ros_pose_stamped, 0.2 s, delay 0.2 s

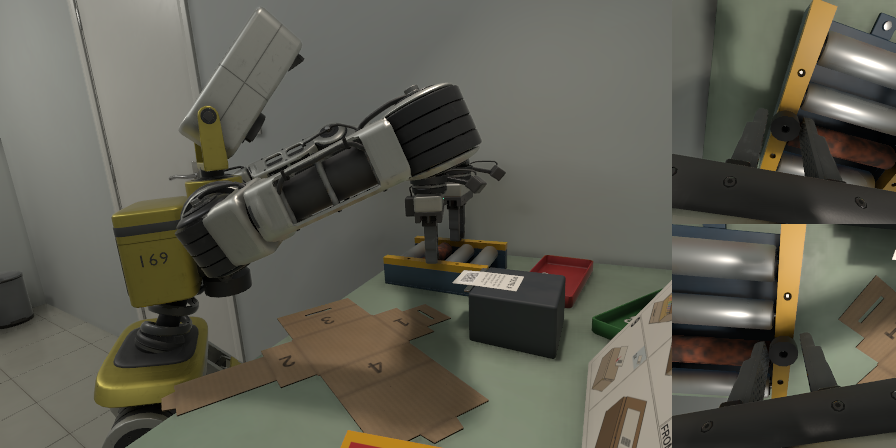R 423 -114 74, 0 0 -100, -55 -84 0, 33. L 546 -10 73, 0 0 -100, -73 -68 0, 33. Base. Camera 80 -738 301, 24 95 -21, 96 -26 -9
right_pose: {position: {x: 0.4230, y: -0.1137, z: 0.0741}, orientation: {x: 0.959, y: -0.285, z: 0.001, w: 0.001}}
right_gripper: {position: 0.0329}
left_pose: {position: {x: 0.5456, y: -0.0105, z: 0.0734}, orientation: {x: -0.917, y: 0.398, z: 0.000, w: 0.002}}
left_gripper: {position: 0.0333}
base: {forward: 0.0000, left: 0.0000, turn_left: 0.000}

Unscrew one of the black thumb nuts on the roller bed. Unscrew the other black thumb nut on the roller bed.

right_pose: {position: {x: 0.4230, y: -0.1134, z: 0.0737}, orientation: {x: 0.715, y: -0.699, z: 0.001, w: -0.002}}
left_pose: {position: {x: 0.5453, y: -0.0107, z: 0.0732}, orientation: {x: -0.627, y: 0.779, z: -0.001, w: 0.002}}
